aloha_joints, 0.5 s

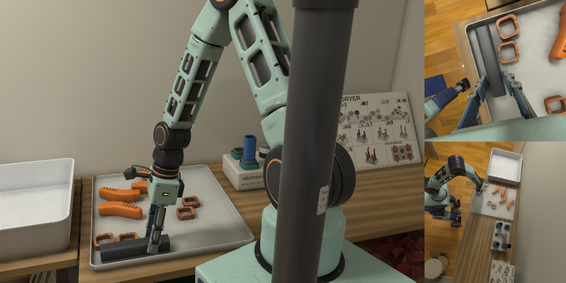R joints 11 35 20 127 0 14 -68, 421 96 42, 7 20 -98, 95 -30 0, 43. Torso joints 419. Base. Camera -317 415 608, 77 -52 -35, -56 -83 1
[0.197, 0.616, 0.343, 2.221, -0.003, 0.250, -1.182, 0.31, 0.419, 0.000, 0.000, 0.000]

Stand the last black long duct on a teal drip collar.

[0.188, 0.641, 0.333, 2.217, -0.009, 0.226, -1.179, 0.02, 0.419, 0.000, 0.000, 0.000]
